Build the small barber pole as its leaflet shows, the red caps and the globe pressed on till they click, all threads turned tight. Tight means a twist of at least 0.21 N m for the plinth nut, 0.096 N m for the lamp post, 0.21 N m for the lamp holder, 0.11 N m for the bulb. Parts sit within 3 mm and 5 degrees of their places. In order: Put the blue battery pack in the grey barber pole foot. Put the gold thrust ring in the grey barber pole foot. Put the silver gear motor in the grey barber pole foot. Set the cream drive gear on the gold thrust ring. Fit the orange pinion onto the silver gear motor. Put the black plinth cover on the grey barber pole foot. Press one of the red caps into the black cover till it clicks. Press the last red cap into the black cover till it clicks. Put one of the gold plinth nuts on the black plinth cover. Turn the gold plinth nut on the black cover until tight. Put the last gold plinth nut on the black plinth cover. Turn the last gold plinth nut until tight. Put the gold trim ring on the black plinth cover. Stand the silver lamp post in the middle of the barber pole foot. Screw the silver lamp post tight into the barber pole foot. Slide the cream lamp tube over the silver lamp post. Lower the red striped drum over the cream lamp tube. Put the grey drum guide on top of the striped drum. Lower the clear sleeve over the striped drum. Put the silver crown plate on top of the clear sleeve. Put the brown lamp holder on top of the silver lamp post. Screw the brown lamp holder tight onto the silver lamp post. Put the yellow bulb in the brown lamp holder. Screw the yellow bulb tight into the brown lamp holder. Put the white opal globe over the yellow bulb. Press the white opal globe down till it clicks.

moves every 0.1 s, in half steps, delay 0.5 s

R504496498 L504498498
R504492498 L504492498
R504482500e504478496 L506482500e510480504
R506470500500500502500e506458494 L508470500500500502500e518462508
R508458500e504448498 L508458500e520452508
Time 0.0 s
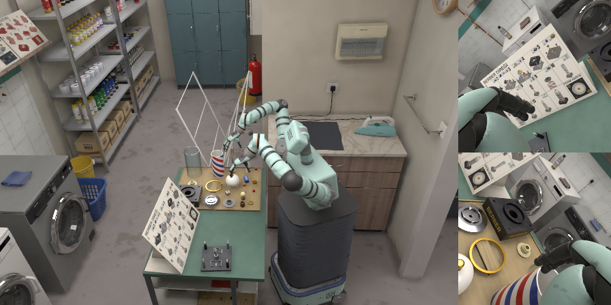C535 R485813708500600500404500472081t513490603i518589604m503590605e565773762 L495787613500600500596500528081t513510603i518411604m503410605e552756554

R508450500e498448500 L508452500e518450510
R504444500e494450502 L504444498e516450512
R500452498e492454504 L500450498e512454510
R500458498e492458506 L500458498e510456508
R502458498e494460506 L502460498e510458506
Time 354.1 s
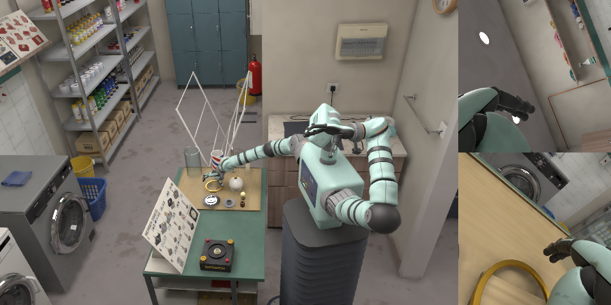C535 R451861682497600501410497543081t513473594i517605594m503606595e540786663 L557658479429521433568544442081t513510603i518411604m503410605e595691431

R502522500
R500514498502498500500
R500504498
hold
R502498500
hold
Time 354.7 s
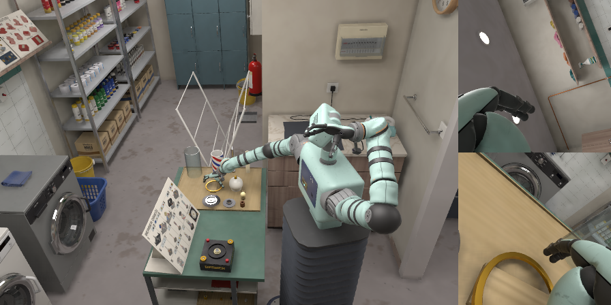C535 R452865683497600501410497542081t513473594i517605594m503606595e538788661 L557658480429521433568544442081t513510603i518411604m503410605e595691431

hold
Rt500503502i500497502m500497502
Rt500505504i500494504m500495504
hold
Rt500503502i500495503m500495503
Rt500502501i500496503m500495503
Rt500497497i500498501m500495503
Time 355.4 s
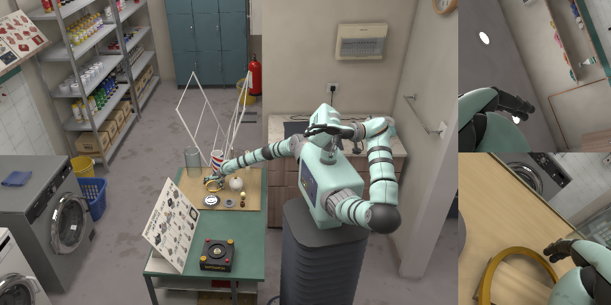C535 R452868683497600502409497542081t513473594i517605594m503606595e537789659 L557658479429521433568544442081t513510603i518411604m503410605e595691431

Rt500496497i500501499m500496503
Rt500501500i500499500m500500499
Rt500507504i500496502m500499499
Rt500512506i500492504m500498500
R500494498t500511505i500492504m500497501
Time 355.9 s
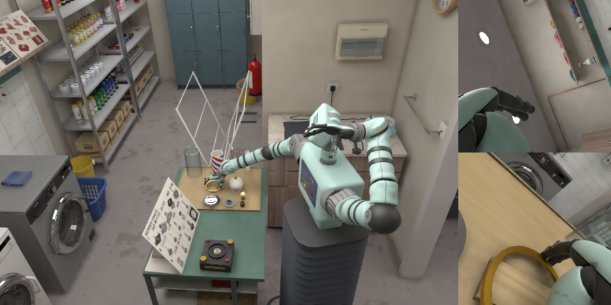C535 R452868683497600502409497542081t513478597i517599598m504599599e537789659 L557658479429521433568544442081t513510603i518411604m503410605e595691431

R500484498t500510504i500492503m500495502
R502470500500498500500i500491504m500494502
R502444498500488500500t500509504
R501426487498476500500
R504436454498470500500e525456542
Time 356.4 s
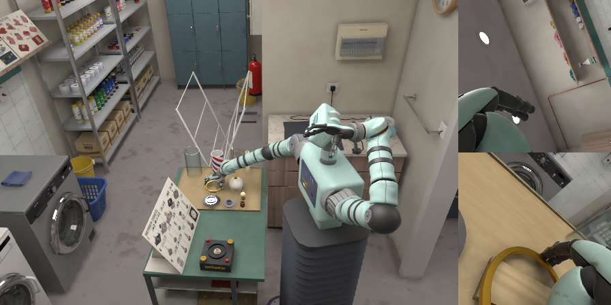C535 R452868683497600502409497542081t513479597i518597599m504597600e537789659 L557658479429521433568544442081t513510603i518411604m503410605e595691431

R507458421500466500500
R509476402500466500500
R509488392498468500500
R509492390498468498500
R509492390498466498500
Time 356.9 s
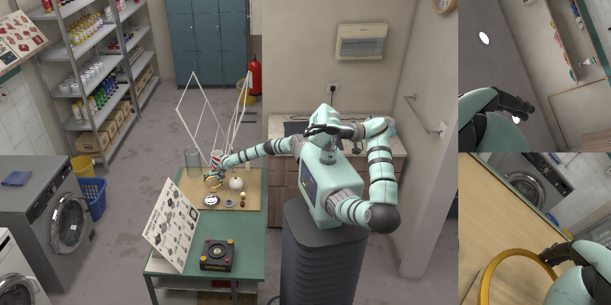C535 R452857682497600501406496533081t513480598i518596600m503596601e541783666 L557658480429521433568544442081t513510603i518411604m503410605e595691431

R509492390500466500500
R509492390500468500500
R507492392498468498500
R507492392498468498500
R509492392500468500500t500509503i498492502m501495501
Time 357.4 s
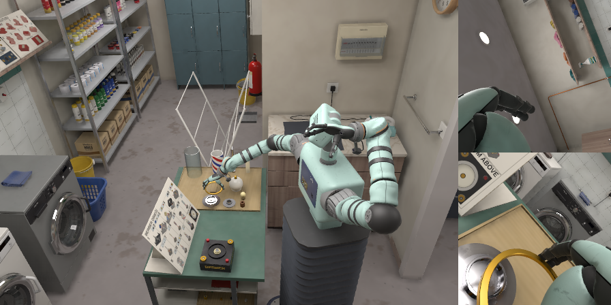C535 R454851657496600501400496504081t513480598i518596601m503596601e545780669 L557658479429521433568544442081t513510603i518411604m503410605e595691431

R509490392498468500500
R508490394498468500500
R510492394500468500500
R509492392500468498500
R508492394498468498500
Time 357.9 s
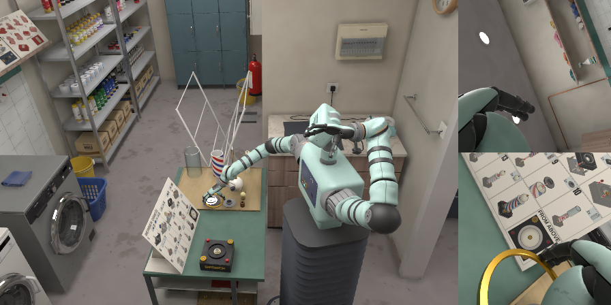C535 R456850627497600500404497473081t513480598i518596601m503596601e542784666 L557658479429521433568544442081t513510603i518411604m503410605e595691431

R508492396498468500500
R510490394500468500500t498507503m501494502
R510490394500468500500
R508490394498468500500
R510492394498470500500
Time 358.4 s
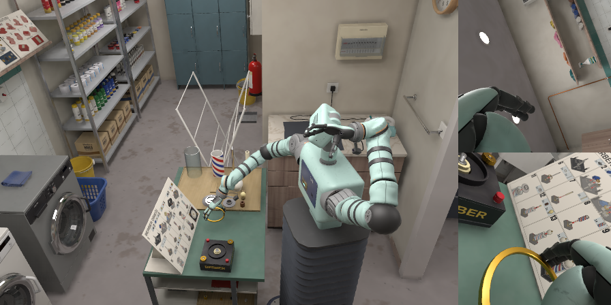C535 R458848597497600499416497445081t514481598i517596600m504596601e533788657 L557658479429521433568544442081t513510603i518411604m503410605e595691431

R510492395500470500500
R508490404500470500500
R506492417500474500500
R507502445500484500500
R505512476498494500500
